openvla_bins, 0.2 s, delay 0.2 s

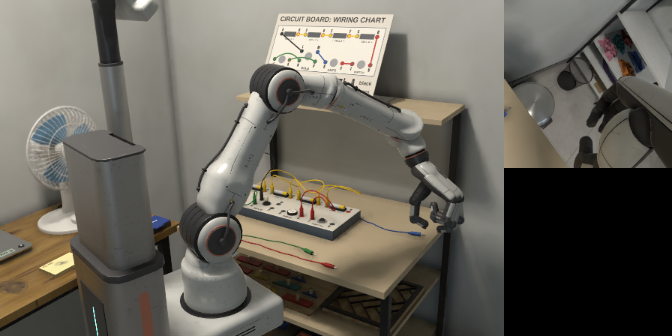R 484 171 1482, -18 96 22, 93 24 -29, 8, tips 24 46 155, 25 88 157, 9 61 105, -14 57 94, -30 56 85. Camera 1519, -5 -94 -34

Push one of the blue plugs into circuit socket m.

119 132 137 122 165 122 14 128 128 128 128 128 128 128 128 128 128 128 128 128 128 128
